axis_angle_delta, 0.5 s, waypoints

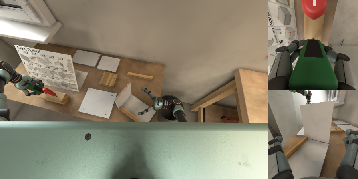R 368 -39 111, 16 99 0, 99 -16 0, 126, tips 0 -90 136, 12 89 137, -12 89 137. L 425 651 147, 1 -2 -100, -98 22 -1, 35, tips 0 26 145, 12 -27 146, -12 -26 146. Base. Camera 115 4 830, 42 0 -91, 1 -100 0

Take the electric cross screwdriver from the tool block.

right position: -0.1 -0.1 0.0; rotation: 0.99 -0.11 -0.02 0.2; thumb: 0.0 0.0 0.0; index: 0.0 0.0 0.0; middle: 0.0 0.0 -0.1
left position: 2.1 -3.4 8.4; rotation: -0.50 -0.34 -0.79 6.3; gripper: 2.0; thumb: 0.0 -4.3 -2.5; index: 0.0 3.2 -1.3; middle: 0.0 3.6 -1.6
base: 0.0 0.0 0.0
